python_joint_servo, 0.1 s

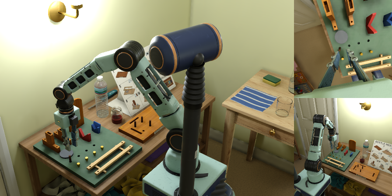R joints -15 32 5 98 -4 50 21, 513 158 893, 0 -1 -100, 0 -100 1, 28. Torso joints 309. Base. Camera -569 975 1964, 53 -66 -53, -78 -62 0
arm.servo_j([-0.257, 0.553, 0.082, 1.718, -0.065, 0.872, 0.369])
arm.gripper.move(0.028)
torso.move(0.309)
base.move(0.000, 0.000, 0.000)

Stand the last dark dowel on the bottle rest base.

arm.servo_j([-0.281, 0.586, 0.084, 1.694, -0.065, 0.858, 0.394])
